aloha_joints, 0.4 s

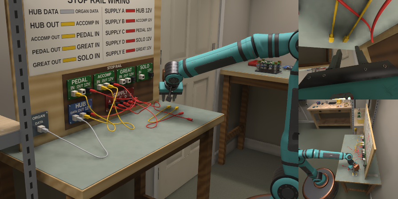R joints 21 -4 116 -47 55 85, 580 -339 911, 9 -67 -73, 99 14 -1, 42. Base. Camera 577 1347 1374, 6 -96 -27, -100 -6 1
[0.361, -0.069, 2.016, -0.818, 0.962, 1.476, 0.38, 0.000, 0.000, 0.000]

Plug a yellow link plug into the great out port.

[0.360, -0.053, 2.067, -0.853, 0.913, 1.531, 0.38, 0.000, 0.000, 0.000]
